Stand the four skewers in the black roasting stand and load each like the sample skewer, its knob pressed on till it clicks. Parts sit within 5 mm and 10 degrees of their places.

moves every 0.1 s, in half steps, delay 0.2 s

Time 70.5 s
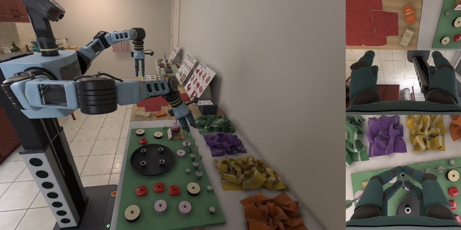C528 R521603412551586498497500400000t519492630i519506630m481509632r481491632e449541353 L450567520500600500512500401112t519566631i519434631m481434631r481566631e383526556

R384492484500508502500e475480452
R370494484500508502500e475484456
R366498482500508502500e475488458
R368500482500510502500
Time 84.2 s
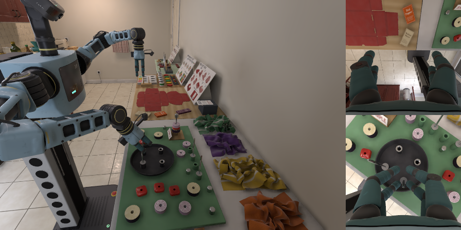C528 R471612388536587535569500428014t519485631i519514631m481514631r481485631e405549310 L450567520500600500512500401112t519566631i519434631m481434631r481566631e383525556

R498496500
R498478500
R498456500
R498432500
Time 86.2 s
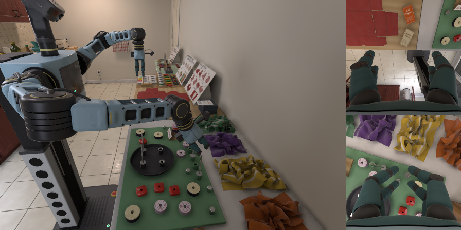C528 R528603375545587520541500409018t519483631i519517631m481517631r481483631e434542329 L450567520500600500512500401112t519566631i519434631m481434631r481566631e383526556

R504556496
R500542498
hold
hold
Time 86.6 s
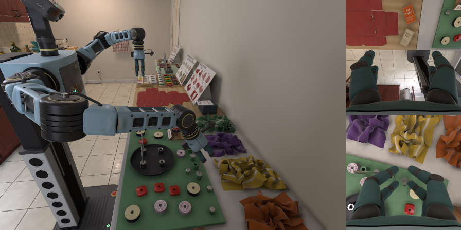C528 R532611374546587519537500407018t519483631i519517631m481517631r481483631e438546333 L450567520500600500512500401112t519566631i519434631m481434631r481566631e383526556

hold
hold
R496500498t500506500i500495500m500495500r500505500
R496502496498502498500
Rt500506500i500495500m500495500r500505500
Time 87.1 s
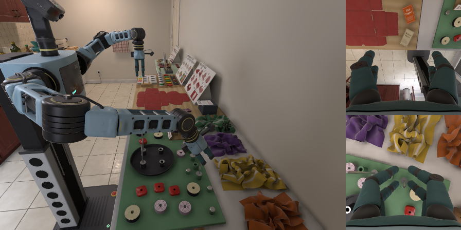C528 R532613374546587519537500407018t519483631i519517631m481517631r481483631e438547333 L450567520500600500512500401112t519566631i519434631m481434631r481566631e383526556

Rt500506500i500495500m500495500r500505500
R496498500500500500500t500506500i500495500m500495500r500505500
Rt500506500i500495500m500495500r500505500
Ri500495500m500497500r500503500
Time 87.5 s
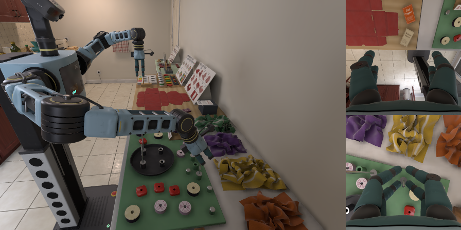C528 R532614373547586518536499407005t519490631i519512631m481512631r481488631e438547333 L450567520500600500512500401112t519566631i519434631m481434631r481566631e383526556

Rt500502498i500497498m500496498r500504498
Rt500503497i500495497m500495497r500505497
Rt500503498
R498492500i500496498m500495498r500505498
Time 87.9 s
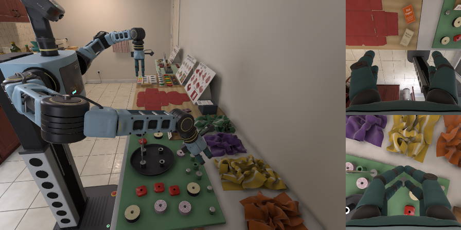C528 R532614373547586518537499407000t519495632i519508632m481510632r481490632e438547333 L450567520500600500512500401112t519566631i519434631m481434631r481566631e383526556

R498480498502500500500
R498464498
R498450500
R494448502e500476500
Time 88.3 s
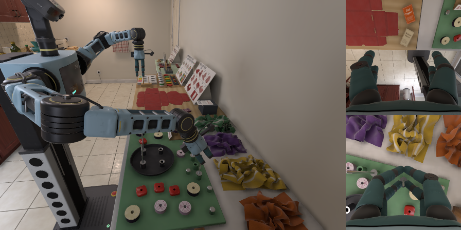C528 R532613373547586518537500407000t519495631i519508631m481509631r481491631e438547333 L450567520500600500512500401112t519566631i519434631m481434631r481566631e383526556

R488458504
R476470508
R460478515500500502500
R442482521t500502499
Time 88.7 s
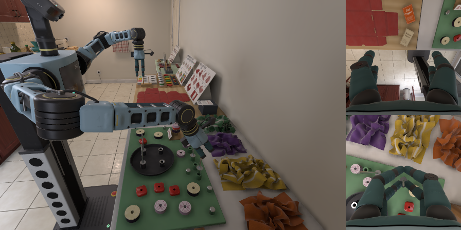C528 R531605373547586519537500407000t519495631i519508631m481509631r481491631e437543331 L450567520500600500512500401112t519566631i519434631m481434631r481566631e383526556

R425484529
R407488536
R393490542
R387494544
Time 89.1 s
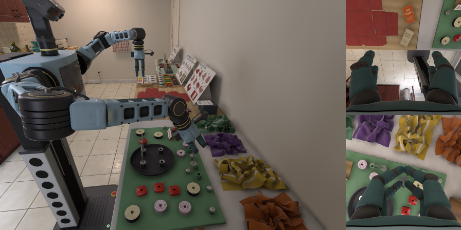C528 R523602377547587518536500407000t519495631i519508631m481509631r481491631e433541327 L450567520500600500512500401112t519566631i519434631m481434631r481566631e383526556

R391498544i500497498
R403504540
R419506534
R436510525
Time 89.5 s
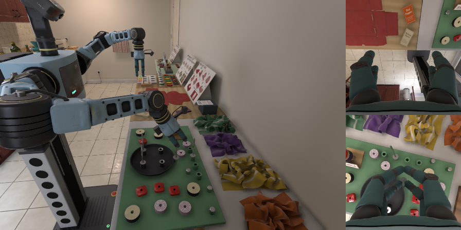C528 R506601384547586518536500407000t519495631i519508630m481509631r481491631e426541321 L450567520500600500512500401112t519566631i519434631m481434631r481566631e383526556

R454516517
R472518511
hold
hold
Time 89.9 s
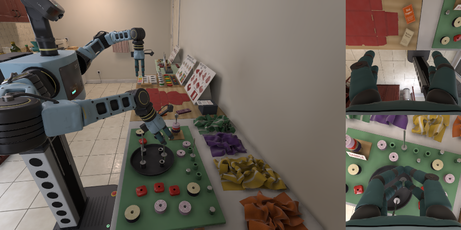C528 R494602389547586518536500407000t519495631i519508630m481509631r481491631e423542319 L450567520500600500512500401112t519566631i519434631m481434631r481566631e384526556

hold
hold
hold
hold
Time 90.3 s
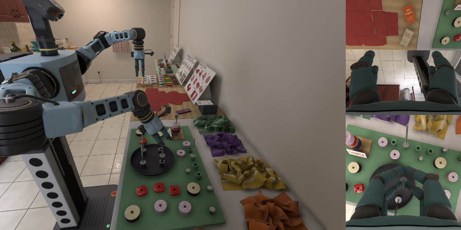C528 R493604390546587519537500407000t519495631i519508630m481509631r481491631e423543319 L450567520500600500512500401112t519566631i519434631m481434631r481566631e384526556

hold
hold
hold
hold
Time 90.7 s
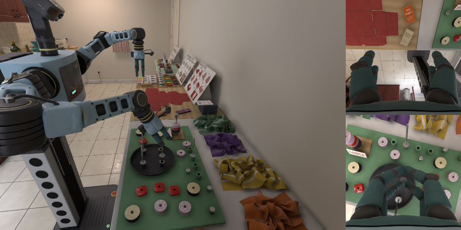C528 R493604390546587519537500407000t519495631i519508630m481509631r481491631e423543319 L450567520500600500512500401112t519566631i519434631m481434631r481566631e384526556

R496504500e502494502
R496510500
R496514500
R498518498
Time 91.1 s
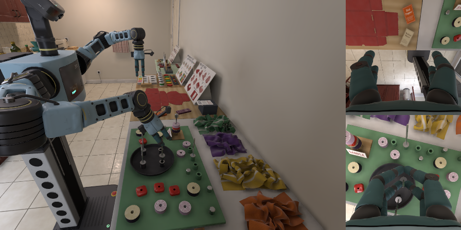C528 R493604390546587519537500407000t519495631i519508630m481509631r481491631e423543319 L450567520500600500512500401112t519566631i519434631m481434631r481566631e384526556

R498524498
R498528498
R498528500
R496524500
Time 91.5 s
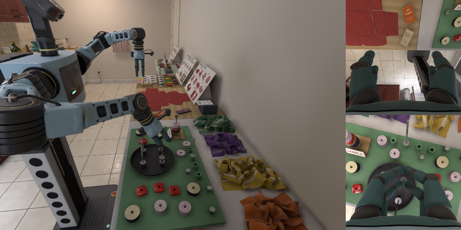C528 R493608390546587519537500407000t519495631i519508630m481509631r481491631e423543319 L450567520500600500512500401112t519566631i519434631m481434631r481566631e384526556

hold
R496506500
hold
hold
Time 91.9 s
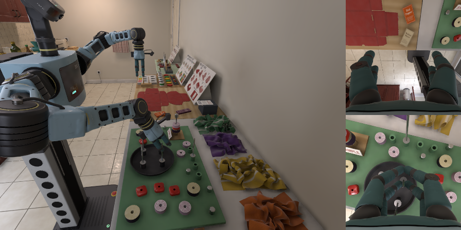C528 R493612390546587518537500407000t519495631i519508630m481509631r481491631e424544319 L450567520500600500512500401112t519566631i519434631m481434631r481566631e384526556

hold
R498498500498498498500i500497499
Rt500498500i500500499m500498499r500502499
Rt500492501i500505501m500504500r500496500
Rt500488501i500509501m500507500r500493500
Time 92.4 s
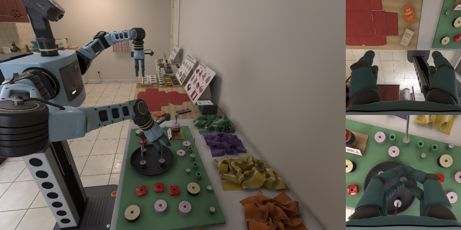C528 R493612390546587518537500407000t519495631i519508630m481509631r481491631e424544319 L450567520500600500512500401112t519566631i519434631m481434631r481566631e384526556

Rt500490500m500507500r500493500
Rt500495500
Ri500502500
R498496498
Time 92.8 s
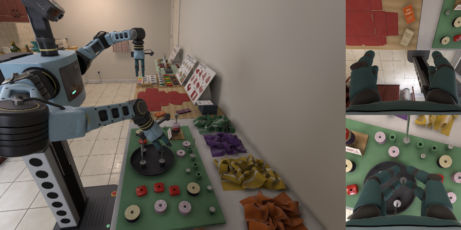C528 R493612390547587518537499407015t519484631i519515631m481515631r481485631e424544319 L450567520500600500512500401112t519566631i519434631m481434631r481566631e384526556

R498482498
R502464500
R516456506
R538458513
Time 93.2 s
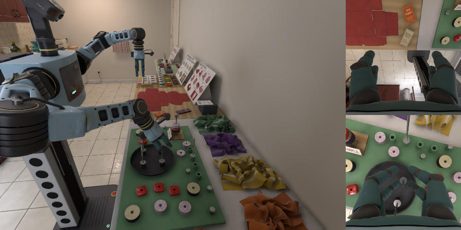C528 R493611390547587518537499407018t519483631i519517631m481517631r481483631e424544319 L450567520500600500512500401112t519566631i519434631m481434631r481566631e384526556

R572466525
R603474532e569478565
R623482540e577484579
R629490542e578488591
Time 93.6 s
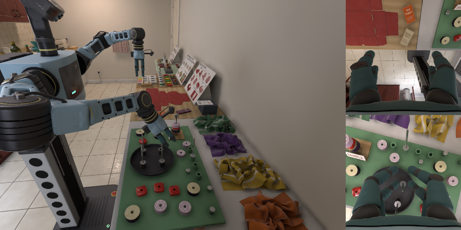C528 R498605391547587518537499407018t519483631i519517631m481517631r481483631e427542322 L450567520500600500512500401112t519566631i519434631m481434631r481566631e384526556

R619498540e570500591
R603506534e558514583
R568522523e539522559
R538538511e525522540
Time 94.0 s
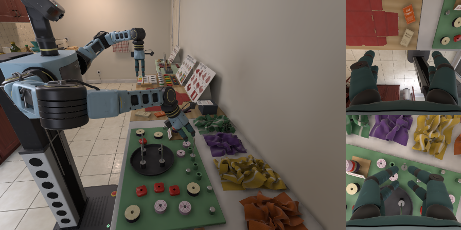C528 R519603398545587518538500407018t519483631i519517631m481517631r481483631e440539336 L450568520500600500512500401112t519566631i519434631m481434631r481566631e384526556

R514552502e514524522
R504556500
R500540498
hold
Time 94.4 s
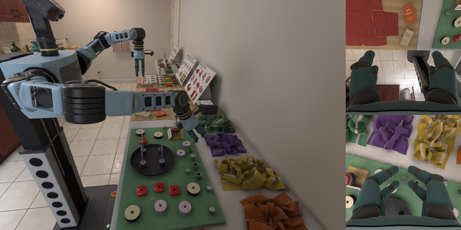C528 R529608401546587518537499407018t519483631i519517631m481517631r481483631e445543344 L450568520500600500512500401112t519566631i519434631m481434631r481566631e383526556

hold
hold
hold
hold
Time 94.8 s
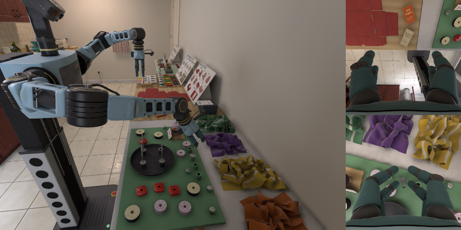C528 R529613401547587518537499407018t519483631i519517631m481517631r481483631e445545344 L450567520500600500512500401112t519566631i519434631m481434631r481566631e383526556

hold
R496500498502502500500t500506500i500495500m500495500r500505500
hold
R496500498t500506500i500495500m500495500r500505500
Rt500506500i500495500m500495500r500505500
Rt500506500i500495500m500495500r500505500
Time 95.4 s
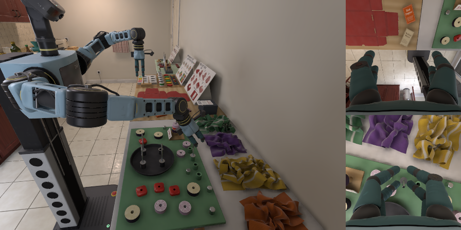C528 R529614401547586518537500407011t519487631i519514631m481514631r481486631e445545344 L450567520500600500512500401112t519566631i519434631m481434631r481566631e383526556

Rt500506500i500495500m500495500r500505500
Ri500495500m500497500r500503500
Rt500502499i500498499m500497499r500503499
Rt500503497i500495497m500494497r500506497
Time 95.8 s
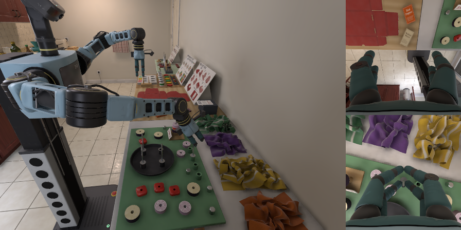C528 R529614401547586518537500407000t519494632i519509631m481510632r481490631e445545344 L450567520500600500512500401112t519566631i519434631m481434631r481566631e383526556

Rt500503498
R498492498i500496498
R498480498r500505498
R498464498500500502500
R498450500
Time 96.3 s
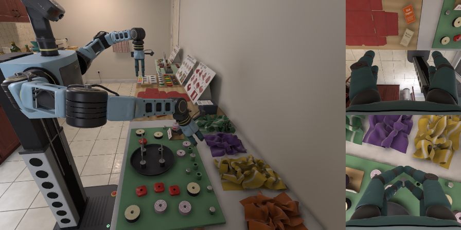C528 R529613401547586518537500407000t519495631i519508631m481509631r481491631e445545344 L450567520500600500512500401112t519566631i519434631m481434631r481566631e383526556

R494448500
R488458502500500500500
R476470504
R462478509
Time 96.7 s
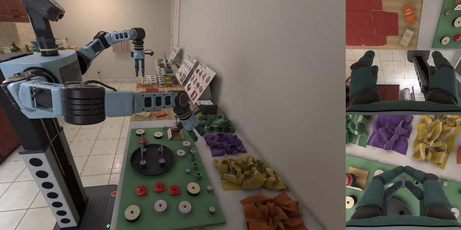C528 R528606401546587518537500407000t519495631i519508631m481509631r481491631e445543343 L450567520500600500512500401112t519566631i519434631m481434631r481566631e383526556

R444482511
R426484515
R408488522
R394490526
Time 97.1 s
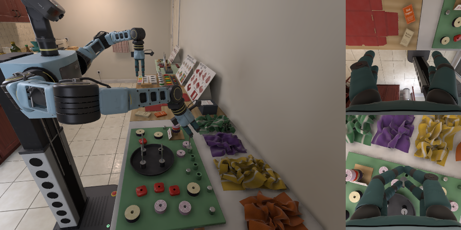C528 R522602402547587518537500407000t519495631i519508631m481509631r481491631e443540340 L450567520500600500512500401112t519566631i519434631m481434631r481566631e383526556

R388494526e477486472
R392498524t500502499e480486476
R404504522
R420508517
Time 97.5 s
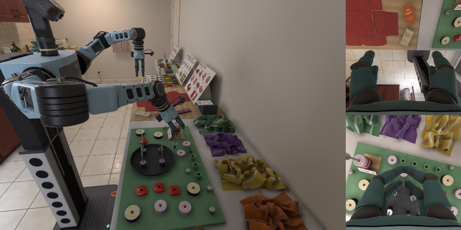C528 R505601407547586518536500407000t519495631i519508631m481509631r481491631e438538334 L450567520500600500512500401112t519566631i519434631m481434631r481566631e383526556

R438512513
R456516511
R472516507
R484512502i500497499
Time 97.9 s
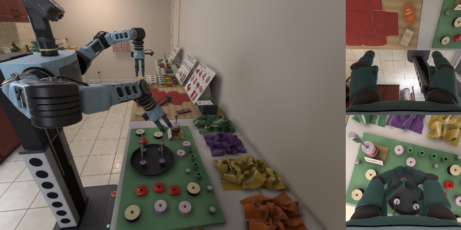C528 R493602410547586518536500407000t519495631i519508631m481509631r481491631e436537332 L450567520500600500512500401112t519566631i519434631m481434631r481566631e384526556

hold
hold
hold
hold
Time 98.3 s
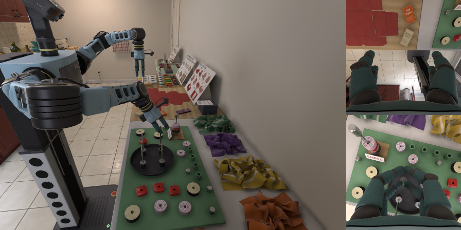C528 R490604410546587518536500407000t519495631i519508631m481509631r481491631e436538332 L450567520500600500512500401112t519566631i519434631m481434631r481566631e384526556

R500504498
R500508498
R500516498
R498520500
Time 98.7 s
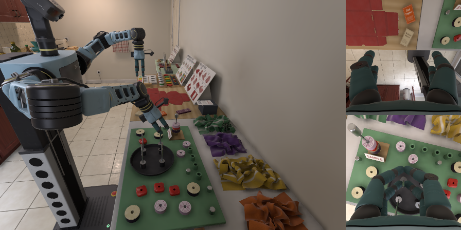C528 R490605410546587518537500407000t519495631i519508631m481509631r481491631e436538332 L450567520500600500512500401112t519566631i519434631m481434631r481566631e384526556

R498524500
R498528500
R498526498
R498524498
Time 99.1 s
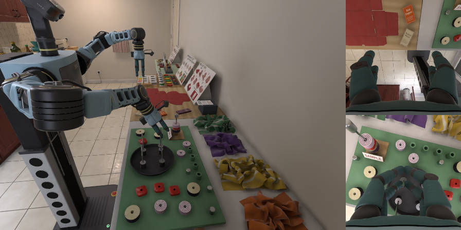C528 R491608410546587518537500407000t519495631i519508631m481509631r481491631e437539332 L450567520500600500512500401112t519566631i519434631m481434631r481566631e384526556

hold
hold
hold
hold
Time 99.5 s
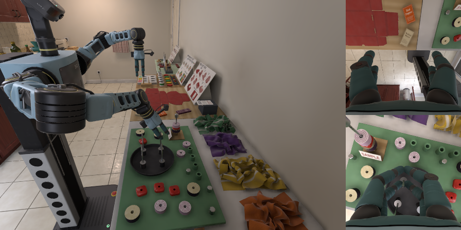C528 R491612410546587518537500407000t519495631i519508631m481509631r481491631e437541333 L450567520500600500512500401112t519566631i519434631m481434631r481566631e384526556

R498500498500498498500t500501499m500495498
Rt500493501i500506500m500504500r500496500
Rt500478502i500522502m500519501r500481501
R498498500t500468501i500532501m500529500r500471500
Rt500472499i500527500m500526500r500473500
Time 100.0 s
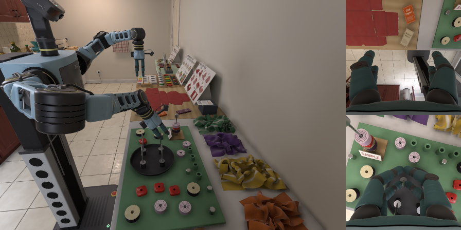C528 R491612410547586519537500407003t519491631i519510631m481511631r481489631e437541332 L450567520500600500512500401112t519566631i519434631m481434631r481566631e384526556

Rr500483499
Rt500494499i500507499m500508499
R498496498
R496480498
